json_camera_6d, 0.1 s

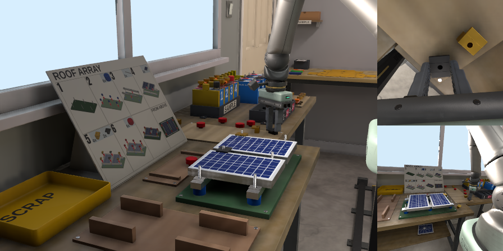R 279 4 1330, 0 97 25, -51 -22 83, 30. Base. Camera 1197, -1 -97 -26
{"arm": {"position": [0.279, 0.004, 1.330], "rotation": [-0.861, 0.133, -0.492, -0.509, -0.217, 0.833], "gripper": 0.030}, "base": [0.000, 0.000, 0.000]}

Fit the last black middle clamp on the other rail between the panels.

{"arm": {"position": [0.278, -0.002, 1.328], "rotation": [-0.860, 0.133, -0.492, -0.510, -0.217, 0.832], "gripper": 0.020}, "base": [0.000, 0.000, 0.000]}
